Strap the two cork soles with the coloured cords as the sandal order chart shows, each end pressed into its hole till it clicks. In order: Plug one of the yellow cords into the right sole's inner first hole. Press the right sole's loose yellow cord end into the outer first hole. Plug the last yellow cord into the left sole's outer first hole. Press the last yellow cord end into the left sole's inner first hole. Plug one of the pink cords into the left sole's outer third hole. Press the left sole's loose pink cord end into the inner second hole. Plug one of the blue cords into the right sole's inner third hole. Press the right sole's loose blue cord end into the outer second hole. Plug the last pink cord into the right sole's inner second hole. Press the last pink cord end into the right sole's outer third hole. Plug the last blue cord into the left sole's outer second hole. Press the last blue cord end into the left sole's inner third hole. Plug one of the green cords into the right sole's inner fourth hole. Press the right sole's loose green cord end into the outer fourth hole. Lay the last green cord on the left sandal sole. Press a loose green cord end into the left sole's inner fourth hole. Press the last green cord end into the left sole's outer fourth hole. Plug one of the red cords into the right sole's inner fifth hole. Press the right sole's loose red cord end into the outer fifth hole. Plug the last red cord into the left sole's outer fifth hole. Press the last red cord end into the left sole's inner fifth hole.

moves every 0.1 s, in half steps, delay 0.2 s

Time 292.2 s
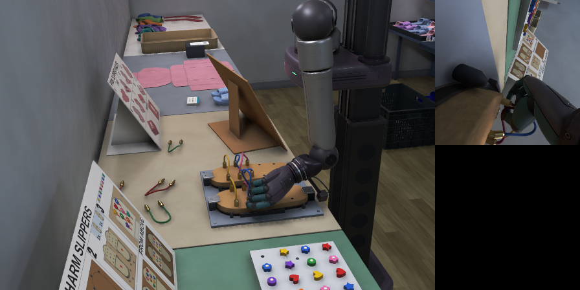C525 R511663510413540528470501405000t516537606i518558609m506546563r490543555l478542550e553552529

R508502502t502509495i500490494
Rt502508496i498491495
Rt503508496
R501502502t503507496i502492495
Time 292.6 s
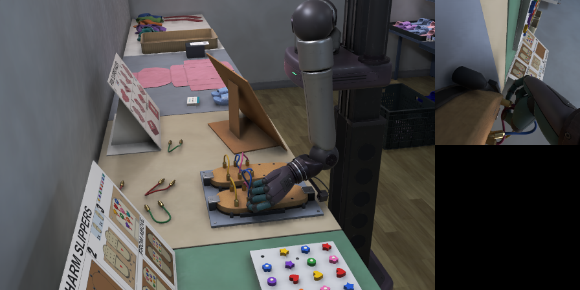C525 R511664510413540528470501405000t515537607i518558609m506546563r490543555l478542550e553552529

R499502504
hold
Ri501493496
Rt502506497
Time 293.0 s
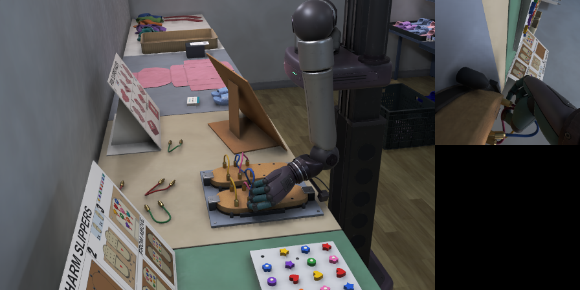C525 R511664510413540528470501405000t516537606i519558609m506546563r490543555l478542550e553552529

hold
hold
hold
R501502502t503511494i503489493m500499501r500500502l501500501
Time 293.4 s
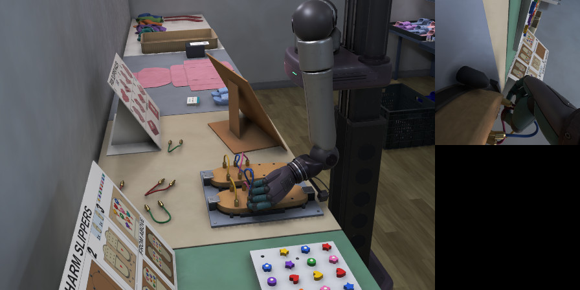C525 R511664510413540528470501405000t516536606i518558609m506546563r490543555l478542550e553552529

R503504503t504518489i504483489
R505506505t504520487i503480486r500500501
Ri502480486
R504506507m500500499r500500499
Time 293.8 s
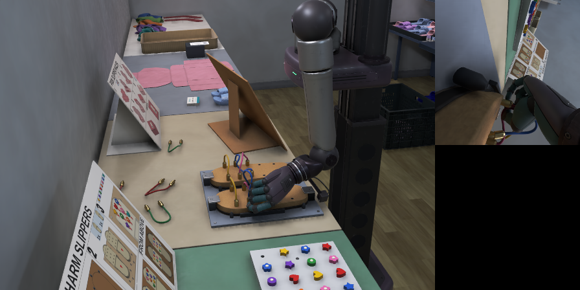C525 R511664510413540528470501405000t515537606i520558609m506545564r490543557l479542551e553552529

R503506507
hold
R503506505
R501504504
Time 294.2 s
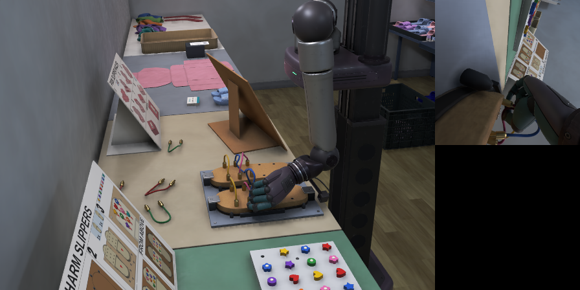C525 R511664510413540528470501405000t515537606i518558609m506545563r490543556l479542551e553553528

R500500502l499500500
Rt504514491i503485490m500500502r500499501l500499501
R499496504t503503498i501495496m500499507r500498504l500499502
R495488503t502495501i499503498m500499507r500499506l501497506
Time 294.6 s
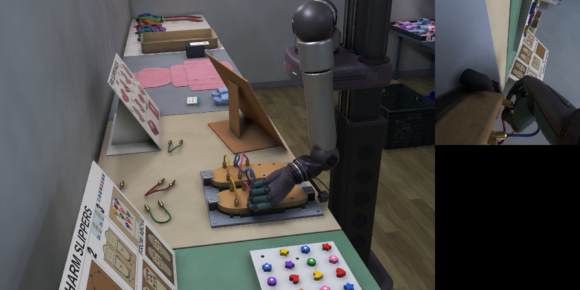C525 R511664510413540528470501405000t515537606i518558609m506545563r490543556l478542551e553553528

R489478502t502494502i499505499m500500506r500499505l501498507
R490472500t502494501m500500506
R494472499t501496500m500499504r500500502
R500480502t500499499m500500502r500500502l500500501
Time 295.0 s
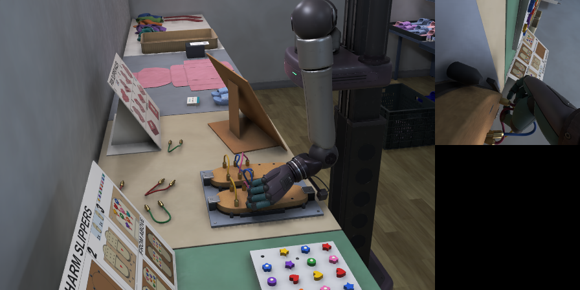C525 R510662510413540528470501405006t517532608i518562608m506544572r490541563l479539558e552550529

R501488502t500501499i500499500m500500501r500500502l500500501
Rr500500502
Rt500505500i500495500r500499502
Ri500495500
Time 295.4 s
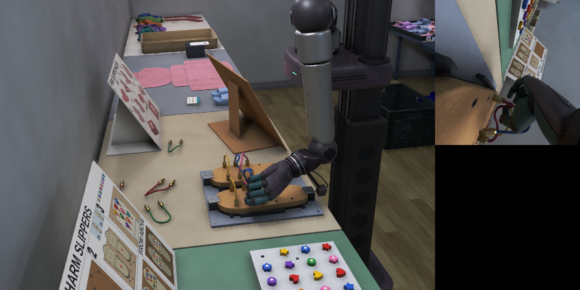C525 R510659510413540528470501405007t518531607i518563608m506543574r490541565l479539559e552548530

Ri500495500
Rt500502500i501495500
Ri501495500
Rt500502500i501495500
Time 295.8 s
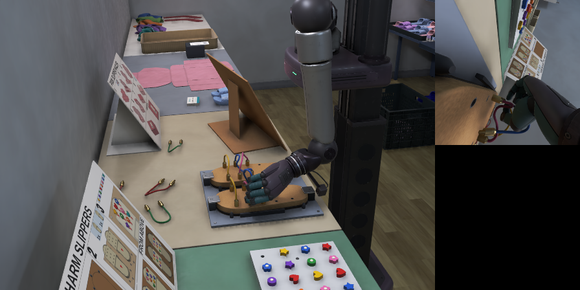C525 R510659510413540528470501405000t518536607i518557608m506543574r490540566l479539560e552547530

Rt500497500i501495500
Ri501495499
Ri501494498
Rt500505498i500497497m500500499r500500499
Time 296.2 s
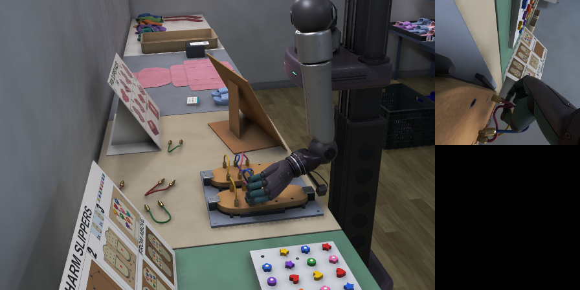C525 R510659510413540528470501405000t518534607i520552609m506543574r490540566l479539560e552547530

Rt500511495i501492494m500500497r500500497l500501498
Rt501517491i502487490l501500497
Rt502518489i503485488m500500497r500500497l501501497
R501502502t502519489i504483488m500500497r500500497l501501497
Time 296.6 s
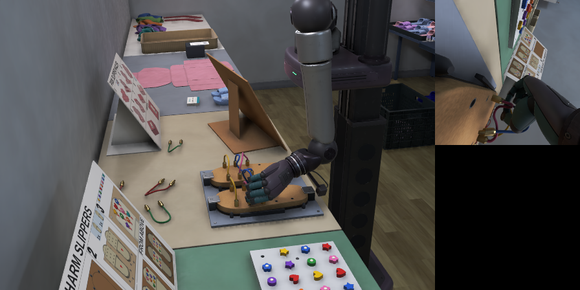C525 R510659510413540528469501405000t518536606i519551608m506543573r490540565l478539559e552547530

R502504500t502520488i504482487m500500497r500500497
R502506500t502519488i504483487m500500497r500500497l500500498
R503508503t502517490i503485489m500500497r500500497l500500498
R503510503t502514492i503487491m500500497l500500498
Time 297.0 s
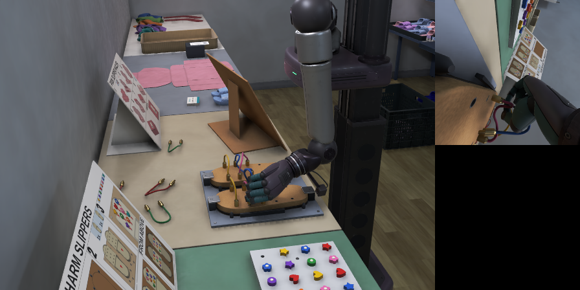C525 R509659510413540528469501405000t518537606i519550608m507543569r490540561l479540555e552548530

R505510503t502513493i503488492r500501499l500501498
R505512503t502514492i503487491m500501499
R505514505t502515492r499502500
R505516505t502515491i503486490r499502499
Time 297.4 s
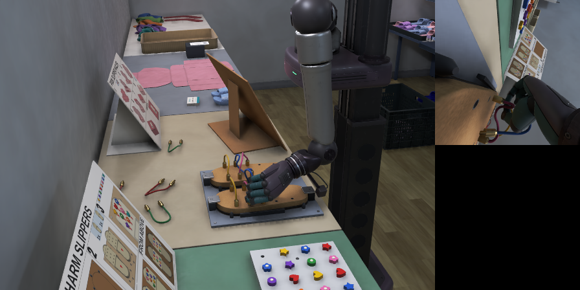C525 R510660510413540528469501405000t518537606i519550608m507544566r491541559l479541553e552548529

R505518505t502516491
Ri503485489m500500499
Rt502517490i504484488
R505510505
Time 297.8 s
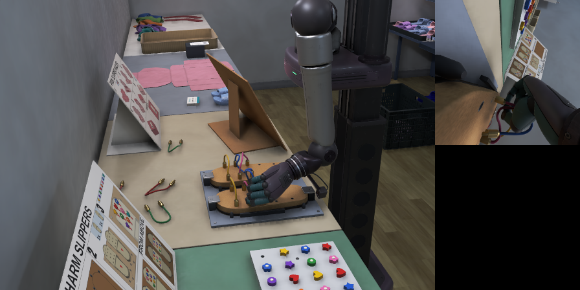C525 R510661510413540528469501405000t518537606i519551608m507544566r490542558l479541552e552549529

Rt502518489i504483487r500500499
Rm500500499
Rt502519488l500500499
R503508505t502517489i503485488m499500500l500501500
R501502502t501509494i501494494m500501503r500499502l501499502
R503500503t500496499i499509499m500499504r500498507l501498506
R506498501t500492500i498515500m500499508r500499505l500499504
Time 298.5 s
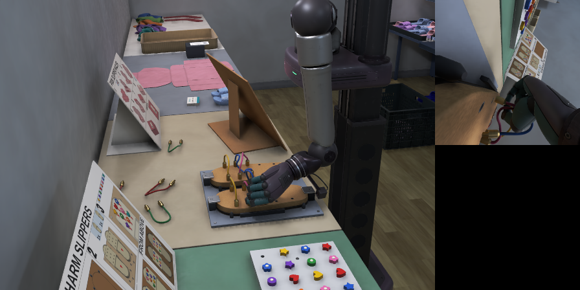C525 R510661510413540528469501405000t518537606i519551608m506545565r490542558l478541552e552549529

R511494498t500490501i498515501l500499502
R517488496t500492502m500500505r500500502l500500502
R522480501499490494500t500497501i500502500r500499503
R522470513499474479500m500500502r500500502
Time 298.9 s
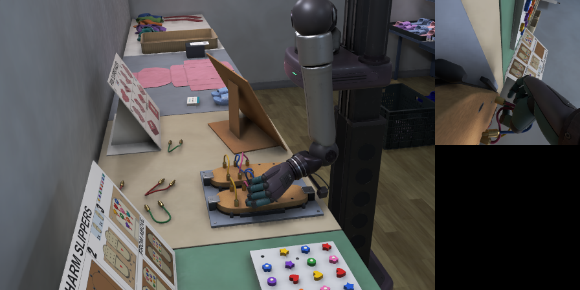C525 R511661509413540528470501405010t518530606i517566608m506543572r490541563l479540556e553549529

R519464525497462469500r500500502l500500502
R517468533498456463500e445414543
R517476535498456463500e440426546
R515482534500458463500
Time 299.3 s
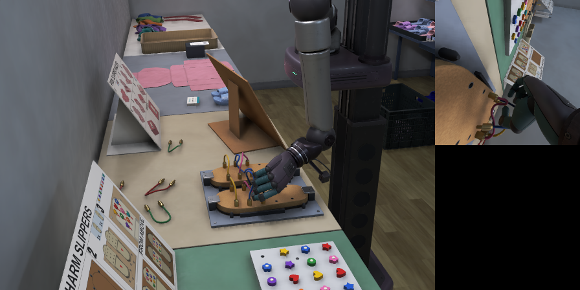C525 R515656511416553512488503401012t518528607i518566608m506543574r490540566l478539559e549537533

R516484537500460465500
R518484539499462467500
R524482549499464469500
R530478564499466471500
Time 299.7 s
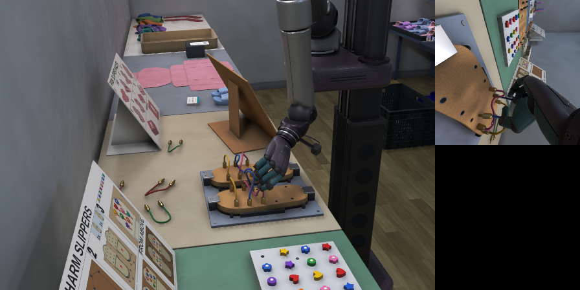C525 R517654515426567496509504401012t518528607i518566608m506543574r490540566l478539560e542529539

R531480563499472477500
R523486544499482485500
hold
hold
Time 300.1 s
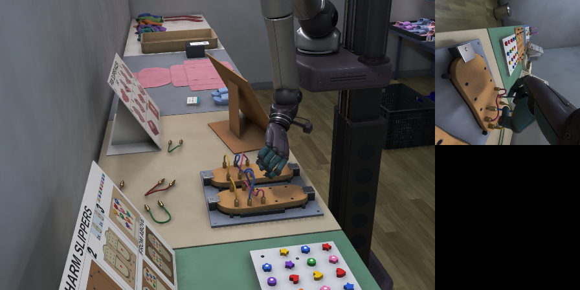C525 R522651524439578483528500404012t518528607i518566608m506543574r490540566l478539560e532523548

hold
hold
R490512500506488512500
R478528499509476525500
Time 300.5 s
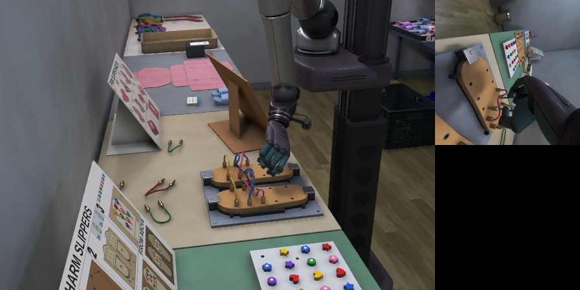C525 R523651525441579481530500405012t518528607i518566608m506543574r490540566l478539560e530522550

R470542497513466534500
R467544499512464536500
R470540497510474527500
R472536496
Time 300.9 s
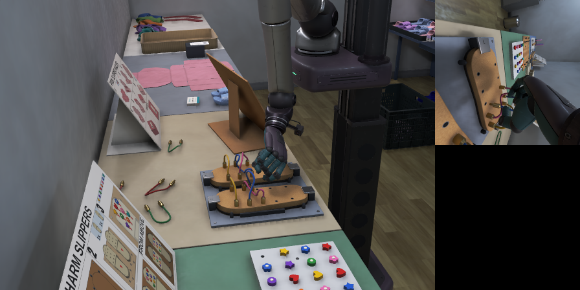C525 R518656525433570476544512411012t518528607i518566608m506543574r490540566l478539560e531528545

R479530493
R482522496
R488514497
R492508498t500504499i500495500
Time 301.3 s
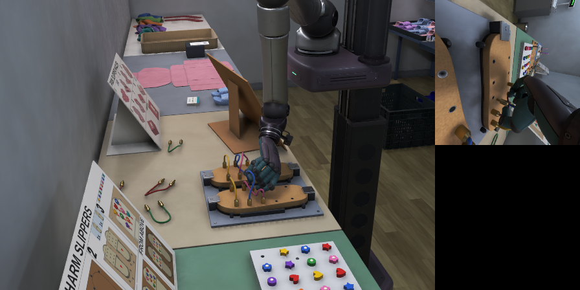C525 R514661523430566473549517414012t518528607i518566608m506543574r490540566l478539560e531533543

R498504500
Rt500504500i500495500
R501500502i501495500
Rt500502500i501495500
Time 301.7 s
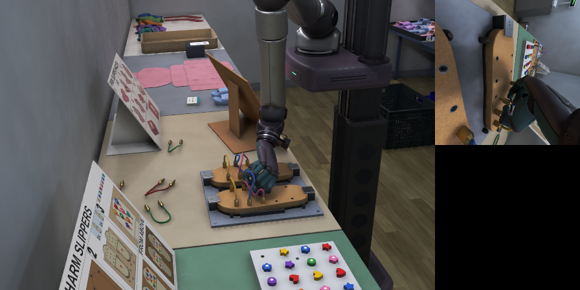C525 R513663523430566473548517414006t518531606i518562608m506543574r490540566l478539560e530535543

Rt500502500i501495500
Rt500503500i500495500
Rt500501499i500497499
Rt501508495i501492494m500500497r500500498l501500498
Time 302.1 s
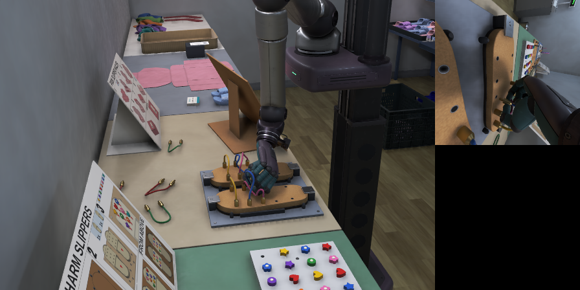C525 R513663523430566473548517414002t517533607i519557608m506543574r490540566l478539560e530535543

Rt502514491i503487490r500500497
Rt502515491i503486490m500500497l501500497
Rt502516492i503485492m500500497r500500497
Rm500500497r500500497l501500498
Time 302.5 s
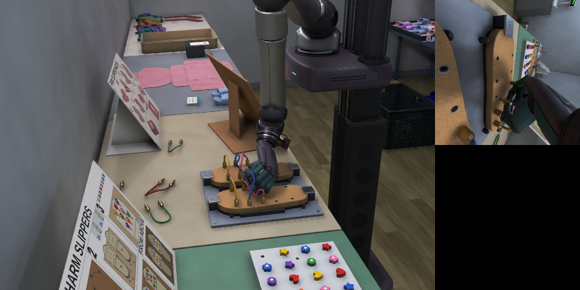C525 R513663523430566473548517414000t518535605i519556606m506543572r490540564l479539558e530535543

Rt502515492m500500497l500500498
Rm500500497r500500497l500500498
hold
Rm500500497r500501497l500501498
R501494502
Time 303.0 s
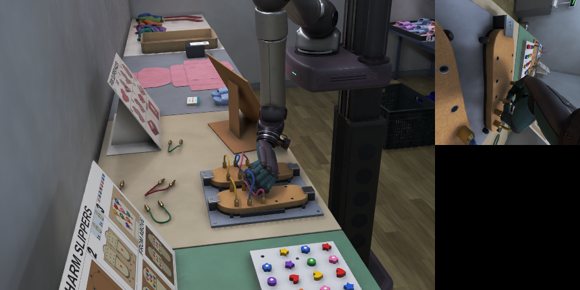C525 R513663523430566473548517414000t518535606i519555607m507544567r490540560l479540555e530535543

R501490502m500500497r500501498l500501498
R505476503497498495500
R509460504493496486500m500501498r500501498l500501498
R515464506488494479500
R519490506486494472500
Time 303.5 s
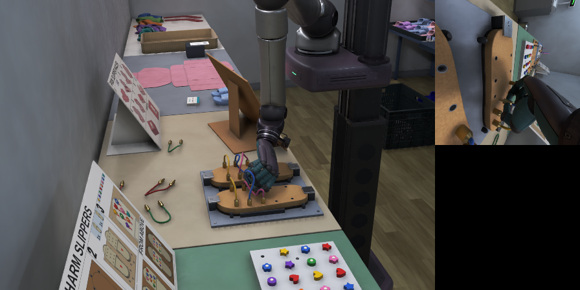C525 R513661523431567473549515414000t518535606i519555607m507544564r490541557l478541552e529532545

R519514506487494475500i503486490r499502499
R513516505490496483500
hold
hold
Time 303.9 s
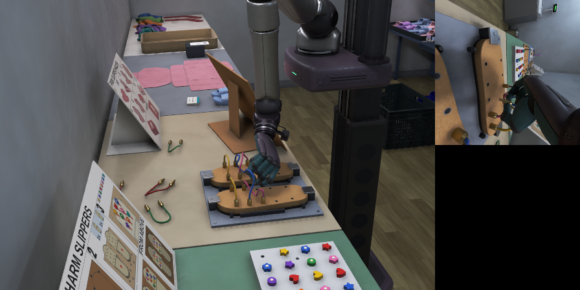C525 R516660523442574466553502415000t518535606i519555607m507545563r490543556l478542551e522533549

R502500500
hold
R501500502500500502500
R503500507494500509500
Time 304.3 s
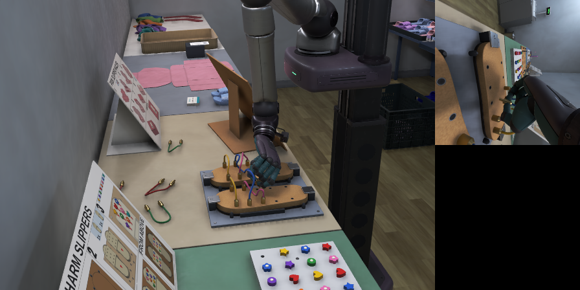C525 R517660523444574464554499416000t518535606i519555607m507545563r490543556l478542551e521534550

R501502513487500520500
R503502515482500527500
R500504516479500530500
R502504519479500530500
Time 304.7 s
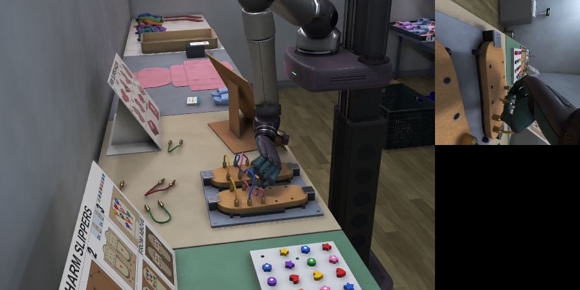C525 R517660524439569461554499416000t518535606i519555607m507545563r490543556l478542551e521536549

R502508519479500528500
R501508513485500519500
R500508508
R501506504
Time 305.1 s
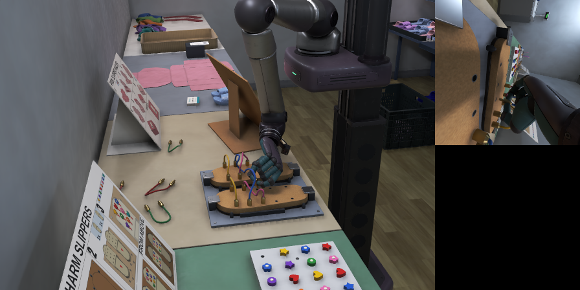C525 R517661526429553453554498416000t518535606i519555607m507545563r490543556l478542551e520548546

R501506502500502502500
R503506503
R503504503
R503502505
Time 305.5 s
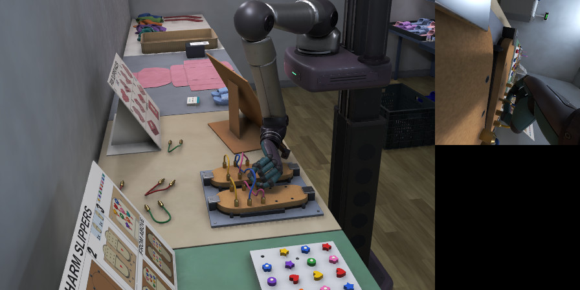C525 R516662527427550453554498416000t518535606i519555607m507545563r490543556l478542551e519553545

R503502505
R505502505
R507502506
R507502506
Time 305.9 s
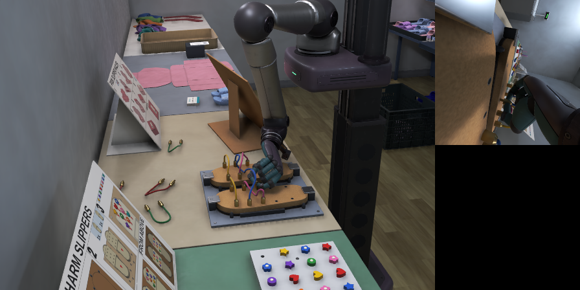C525 R516663527427550453553498415000t517535606i519555607m507545563r490543556l478542551e519554545

R507502506
R507504506
R507504506
R505504505
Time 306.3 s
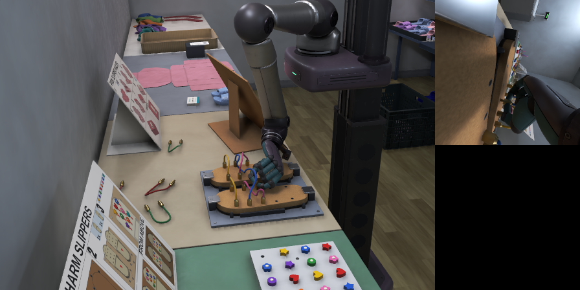C525 R517663527427550453553498415000t517535606i519555607m507545563r490543556l478542551e519554545

R501506504
R501506506
R503506507
hold
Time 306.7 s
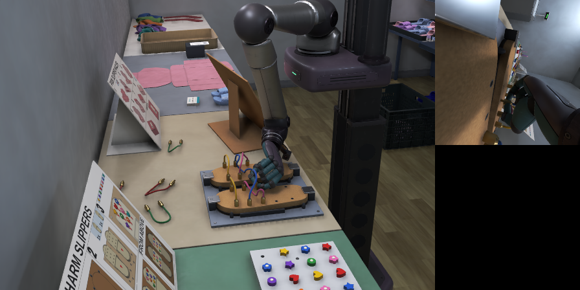C525 R517663527427550453553498415000t516535606i519555607m507545563r490543556l478542551e519555545

hold
R503504505t504516491i504484490
R501504502t504518490i504483489
R501504504
R503506507t504518489
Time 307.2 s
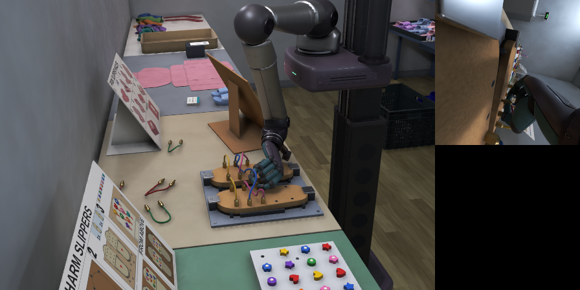C525 R517663527427550453553498415000t517535606i519556607m507545563r490543556l478542551e519555545

R503506505
R501508504
R503508505
hold
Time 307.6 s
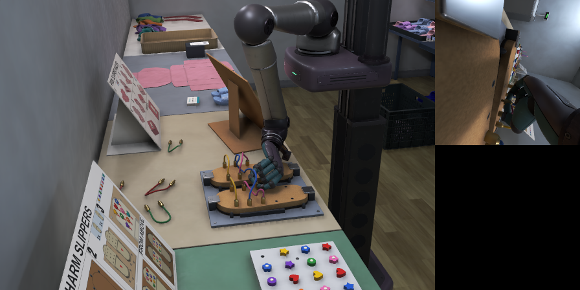C525 R517664527427550453553498415000t516536605i519556607m507545563r490543556l478542551e519555545

R501506504
R501502502t504513493i503486492
Rt502505498i501495498
R501500502t500499500i500501500
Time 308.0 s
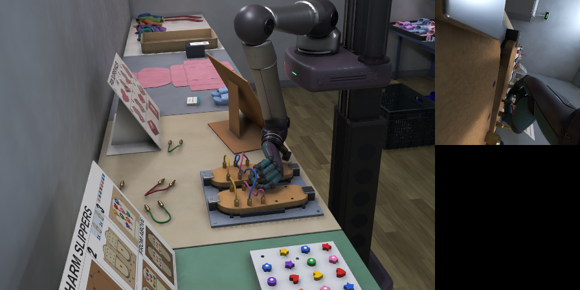C525 R517664527427550453553498415000t516536605i519556607m507545563r490543556l478542551e519555545

R500492500t500497500i500503500
R500484500t500496500i500504500
R500476498
R500474500t500498500
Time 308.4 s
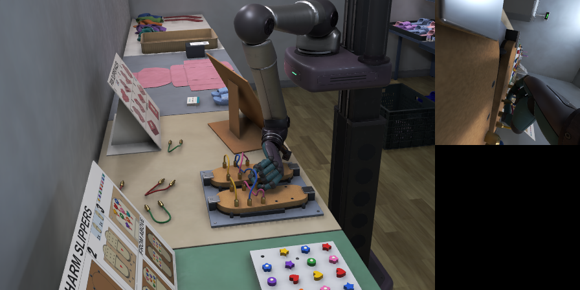C525 R517664527427550453553498415002t516534606i518558608m507545563r490543556l478542551e519555545

R502480500t501500501i500502500m500499505r500498504l500499504
Ri499502500m500498507r500499503l500499503
Rm500498507r500498507l501498506
Rt501505500i500495500m500500507r500498508l501498506
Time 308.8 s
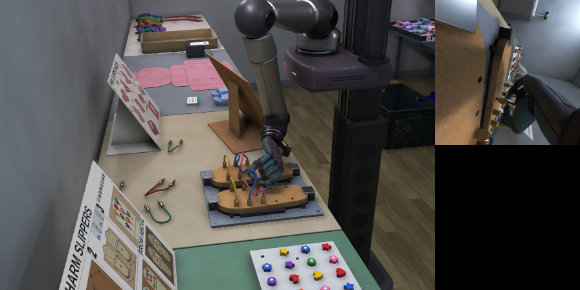C525 R517660527427550453553498415007t516531606i518561608m507544565r490542558l478541553e520550545

hold
Ri501495500
Rt500502500i501495500
Ri501495500
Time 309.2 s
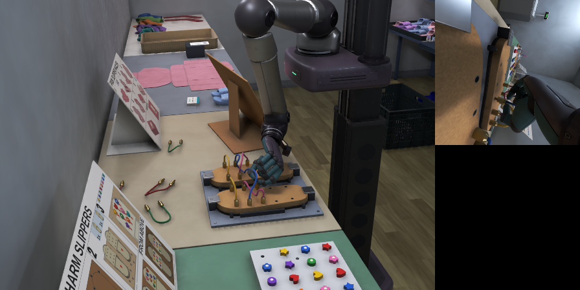C525 R517660527427550453553498415001t517535606i518559608m507543573r490540565l479539559e520550545

Rt500501500i500495500
Rt500503500i500495499
Rt500499500i501494498
hold
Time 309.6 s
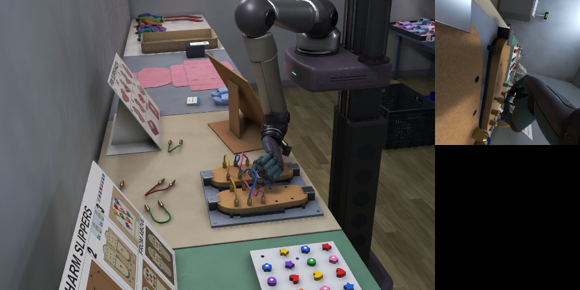C525 R517659527427550453553498415000t518536607i519554609m507543574r490540566l478539559e520550545

Rt501506496i502493495m500500499r500501499l500501499
Rt501512494i502491493m500500497r500500497l501500497
Rt501513494i501490493l501501497
Rt502514493i502489492m500500497r500500497
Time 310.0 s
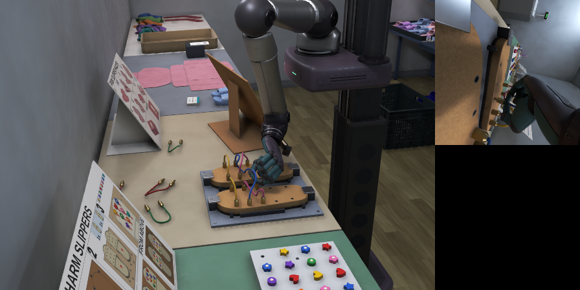C525 R517659527427550453553498415000t518535607i520551608m507543573r490540566l478539559e520550545

R503502503t502515491i503487490m500500497r500500497l501501497
R503506505t502517490i503485489m500500497
R505506505t503519488i504483487m500500497r500500497
R505508505t503521487i504482486m500500497r500501497l500500498
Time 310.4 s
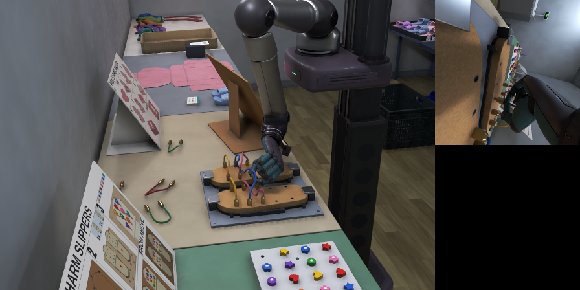C525 R517659527427550453553498415000t517537606i519551608m507543569r490540562l479540555e520550545

R505508505m500500497l500500498
R505510505m500500497r500501497l500500498
R505512505l500501498
R504512507m500501498r500501498
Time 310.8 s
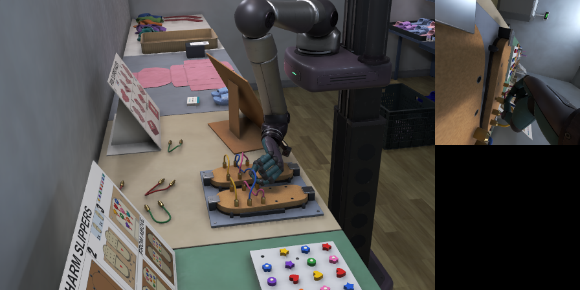C525 R517660527427550453553498415000t517538606i519551608m507543566r490541559l479540553e520551545

R504514507
R503514505m500501499r500501499l500501499
Rr500501499
hold
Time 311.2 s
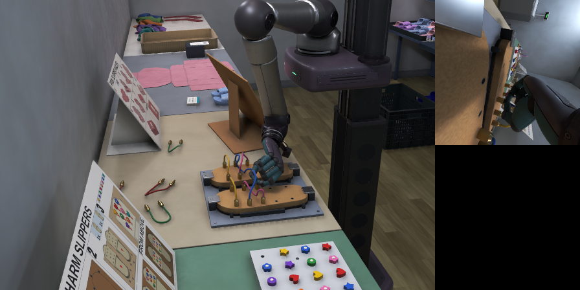C525 R517661527427550453553498415000t517538606i519551608m507544563r490542557l478541551e519553545

Rr499501499
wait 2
R503504503t503518488i504484487r500500501l500500501
R501500502t502510494i502493494m500500502r501498503l501498502
R503498503t501495500i499509499m499499508r500498506l501497505
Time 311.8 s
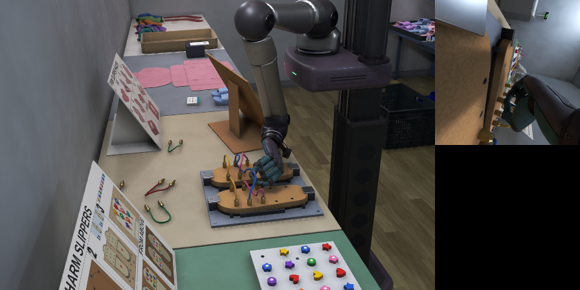C525 R517661527427550453553498415000t517538606i519551608m507545563r489543555l478542550e519553545

R507496506t500490500i498514500m499499506r500498509l501498508
R516494510t500489500i498515500
R522488513t500491501i499509501m500500502l500500504
R511458507t500497500i500502500m500500502
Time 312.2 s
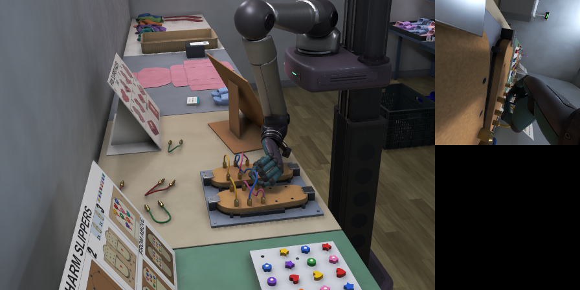C525 R517661528427550453553498415001t518535606i518559607m506544569r490540562l479539555e520552545

R495424497m500500505
R480396487t500501500i500499500
R474382488
R471376493500502498500
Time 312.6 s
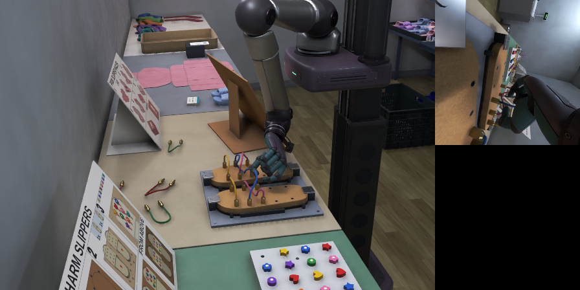C525 R519656528427550453553498415013t518527606i518567608m506543572r490540566l478539559e520547545

R470374503
R477386528501504496500
R494410546
R526464531500500500500
